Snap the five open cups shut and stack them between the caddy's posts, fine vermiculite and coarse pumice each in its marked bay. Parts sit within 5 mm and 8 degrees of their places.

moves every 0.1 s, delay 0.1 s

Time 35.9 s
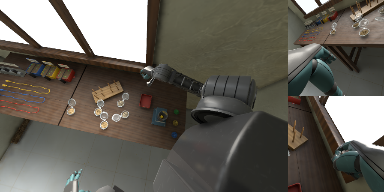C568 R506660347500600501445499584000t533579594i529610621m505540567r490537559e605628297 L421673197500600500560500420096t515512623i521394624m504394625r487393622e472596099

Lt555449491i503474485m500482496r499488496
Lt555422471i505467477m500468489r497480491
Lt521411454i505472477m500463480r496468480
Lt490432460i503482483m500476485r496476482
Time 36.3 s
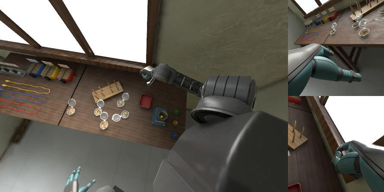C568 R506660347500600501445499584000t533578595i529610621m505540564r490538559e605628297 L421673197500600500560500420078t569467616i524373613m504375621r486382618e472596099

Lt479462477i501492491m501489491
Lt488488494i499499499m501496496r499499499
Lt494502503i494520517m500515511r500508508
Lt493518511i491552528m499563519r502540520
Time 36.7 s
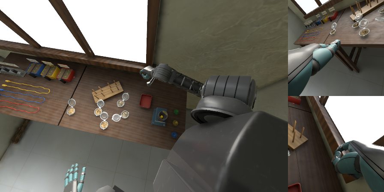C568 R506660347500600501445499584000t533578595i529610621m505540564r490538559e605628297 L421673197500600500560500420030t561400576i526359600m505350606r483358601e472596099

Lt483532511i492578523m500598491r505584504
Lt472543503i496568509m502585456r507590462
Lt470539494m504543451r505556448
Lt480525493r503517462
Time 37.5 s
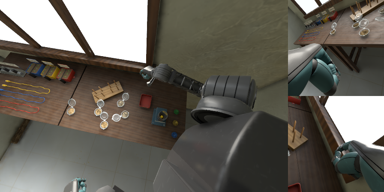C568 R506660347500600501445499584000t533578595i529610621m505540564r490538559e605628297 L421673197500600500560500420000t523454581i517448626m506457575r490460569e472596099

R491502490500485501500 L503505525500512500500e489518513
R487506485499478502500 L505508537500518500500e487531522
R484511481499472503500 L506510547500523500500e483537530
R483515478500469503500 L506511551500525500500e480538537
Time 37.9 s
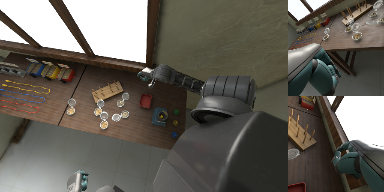C568 R503662343498600500430499571000t533578595i529610621m505540564r490538559e608625300 L422675206500600500547500412000t521456580i517452625m506457575r490460566e468603105

R482517477500468504500 L506510552500525500500
R482519477500469504500 L506510553500526500500
R481521477500469504500 L506510553500526500500
R480522477501468504500 L506511552501526500500
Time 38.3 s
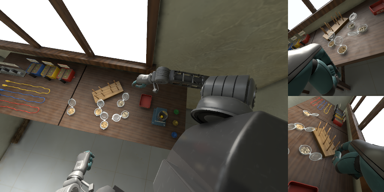C568 R496669334494600498406495534000t533578595i529610621m505540564r490538559e611617312 L425680228500600499512499401000t521456580i517452625m506457575r490460566e459618122

R481524477501468504500 L506511552501525501500
R482525476501468505500 L506511552500525501500
R482526477501468505500e468488540 L506511552500526500500
R482527478502469505500e465499529 L506510552500526500500
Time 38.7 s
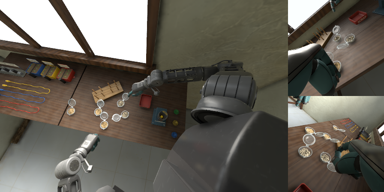C568 R488678324490599496401489489000t533578595i529610621m505540564r490538559e603609330 L428684250500600500475500403000t521456580i517452625m506457575r490460566e451627144

R482530478502469505500e465512515 L506510551500525500500
R483532478502470505500e467524502 L506511549500524500500
R484530480502473504500e470528493 L506510544500522500500
R487525484502479504500 L505507533500517501500
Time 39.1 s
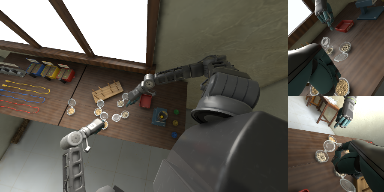C568 R481691315486599494416484448000t533578595i529610621m505540564r490538559e589613337 L430689271501600500441500419000t521456580i517452625m506457575r490460566e445628172

R492517490502486503500 L503504521500510501500
R497509495 L501503508500504500500
R500502498
hold
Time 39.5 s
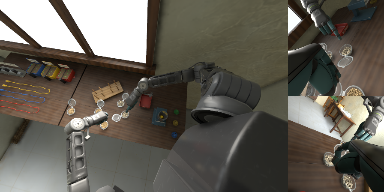C568 R477699310483598493430483431000t533578595i529610621m505540564r490538559e582621334 L432691281500600500428500430000t521456580i517452625m506457575r490460566e445625186

hold
hold
R499509500 L503507502
R498519500 L505513503
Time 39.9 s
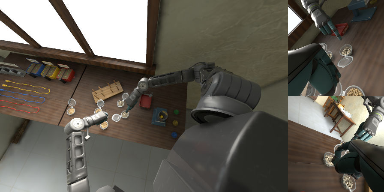C568 R477699310483598493430483431000t533578595i529610621m505540564r490538559e582621334 L432691281500600500428500430000t521456580i517452625m506457575r490460566e445626186

R496525500 L507517503
R495526500 L507517503
R495523499 L506516503
R496519498 L504514501500501501500
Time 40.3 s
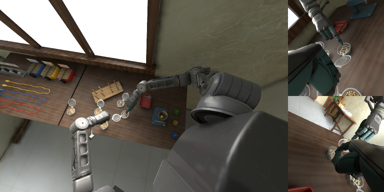C568 R475709310483598493430483431000t533578595i529610621m505540564r490538559e579625330 L435698283500600500429500430000t521456580i517452625m506457575r490460566e447627189

R496515498500500500500 L502511501
R497512498 L502508501
R498510499 L501507501
R498510499 L502506501
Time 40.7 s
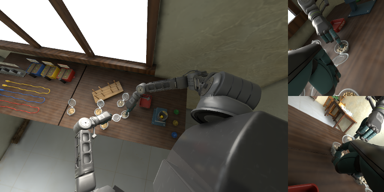C568 R474715310483598493430483431000t533578595i529610621m505540564r490538559e575629327 L436702283500600500428500431000t521456580i517452625m506457575r490460566e449628191

L506500503
Ri499499501 L511494505
R501503500i499498501 L516487506
L521484508
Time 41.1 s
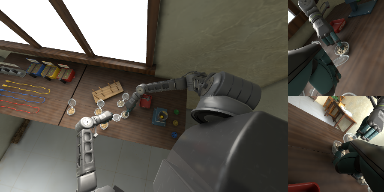C568 R473716309483598492430482431000t533578595i530611621m505540564r490538559e574630326 L438701284499600500428500431000t521456580i518456623m506457575r490460566e450628191

Ri498498501 L525485509
Ri498497501 L524486510
Ri499496502 L525488511
Ri499495502 L527492512
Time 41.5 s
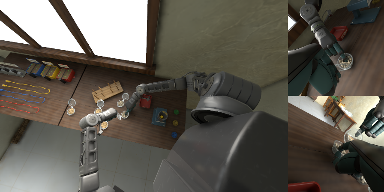C568 R473716309483598492430482431000t533578595i529612620m505540564r490538559e574630326 L448695288499600500428499431000t521456580i517452625m506457575r490460566e451629190

Ri499495502 L527497512
L525501511
R500502500501500499500 L520503508
Ri499494502 L515504506
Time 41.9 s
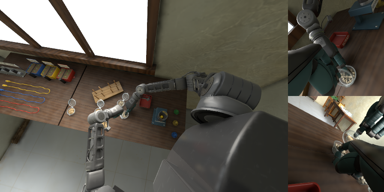C568 R473716309483598492430482431000t533578595i528612621m505540564r490538559e574630326 L459694293499600500428499431000t521456580i517452625m506457575r490460566e454631192

Ri500494502 L509504504
R501501500 L504504502
R502494501i500494502
R503486502 L501501500
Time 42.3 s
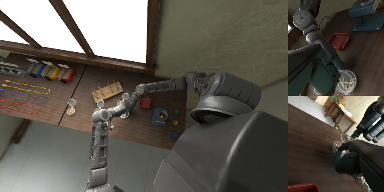C568 R473716309483598491430482431000t533578595i529610621m505540564r490538559e574630326 L462696295499600500428499431000t521456580i517452625m506457575r490460566e456631194

R506478503i500497501
R509474504i500503499
R516476507i500504499 L501503501
R522479510 L503506501
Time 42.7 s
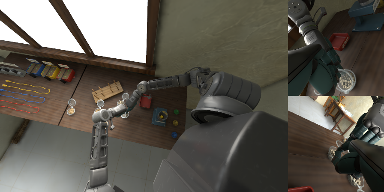C568 R476707311483598493430483431000t533578595i528607622m505540564r490538559e578626330 L462696295499600500428500431000t521456580i517452625m506457575r490460566e456631194

R526482512i500502499 L506511503
R526485512 L508515503
R520490509 L506518503
R513495505 L504519501
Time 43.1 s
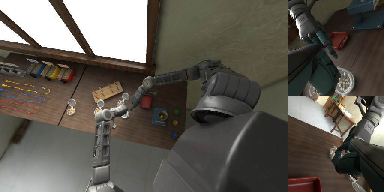C568 R487700315483598493430483431000t533578595i528610621m505540564r490538559e588617335 L465701296499600500428500431000t521456580i517452625m506457575r490460566e458632196

R506498502 L501517501
L500514500
L499516498i499498501
L498517496i499497501
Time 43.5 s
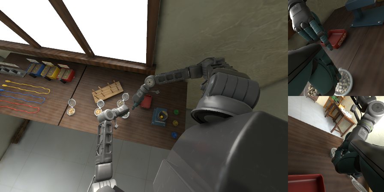C568 R489699316483598492430483431000t533578595i529610621m505540564r490538559e590614336 L466706297500600501428501431000t521456580i518457623m506457575r490460566e460632198

L497517494
L496515493499499501500i498490504
L495508492i498488504
L494500492i497487505
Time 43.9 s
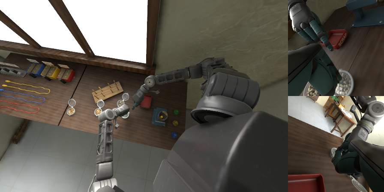C568 R489699316483598492430483431000t533578595i529610621m505540564r490538559e590614336 L466706298501600501428501430000t521457581i519460621m506457575r490460566e461632199

R500500499 L494487493i498490504
L495475495i499493502
L496470499i500499500
L497475499i500502499
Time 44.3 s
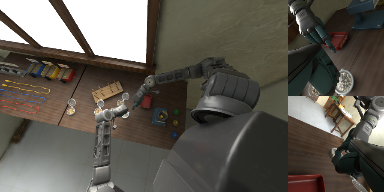C568 R489699316483598492430483431000t533578595i529610621m505540564r490538559e590614336 L464699296500600500428500430000t521456580i517450625m506457575r490460566e458632196

L499486499i500501500
L500495499i500499501
hold
Li500499500
hold
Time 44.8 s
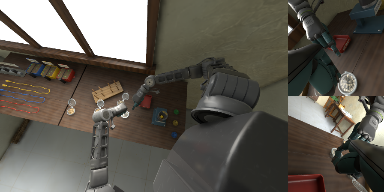C568 R489699316483598492430483431000t533578595i529610621m505540564r490538559e590614336 L464694295500600500428500430000t521456580i517453624m506457575r490460566e456632194

Lt506496504i498488503m500500505r500500501
Lt520480508i498453503m499489531r500501515
Lt530465507i500423490m498446550r497475547
Lt529456497i508416469m498402529r494423547
